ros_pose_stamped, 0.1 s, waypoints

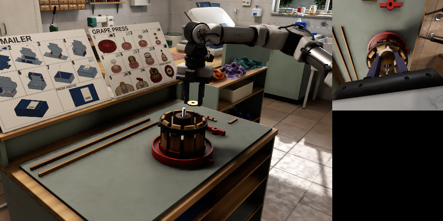R 725 105 1067, 0 -1 -100, -97 -26 0, 38. Base. Camera 182 882 1412, 60 -71 -37, -76 -65 2
pose: {position: {x: 0.7246, y: 0.1049, z: 1.0672}, orientation: {x: 0.793, y: -0.609, z: 0.003, w: 0.001}}
gripper: {position: 0.0377}
base: {forward: 0.0000, left: 0.0000, turn_left: 0.000}

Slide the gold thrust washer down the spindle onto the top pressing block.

pose: {position: {x: 0.7249, y: 0.1548, z: 1.0772}, orientation: {x: 0.794, y: -0.607, z: 0.003, w: 0.000}}
gripper: {position: 0.0001}
base: {forward: -0.0003, left: -0.0003, turn_left: 0.000}
